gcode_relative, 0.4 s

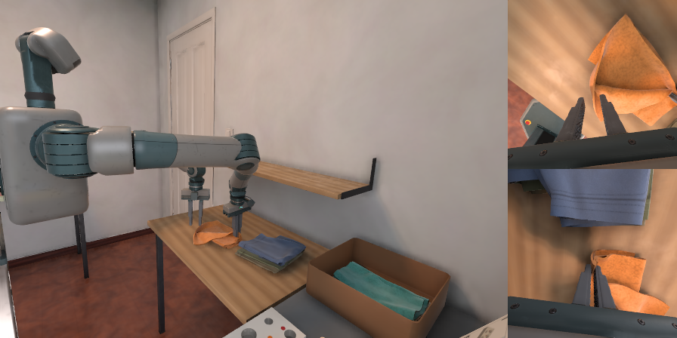R 710 -132 39, 12 11 -99, -98 14 -10, 7. L 589 33 74, -5 -5 -100, 70 -71 0, 32. Base. Camera -67 -921 564, 73 66 -19, 67 -74 4

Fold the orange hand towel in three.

T1 G91 G1 X0.0 Y0.0 Z0.0 A0.0 B0.0 C0.0 S6.0
T2 G91 G1 X-5.0 Y-8.4 Z-24.4 A0.6 B-0.6 C0.8 S32.4
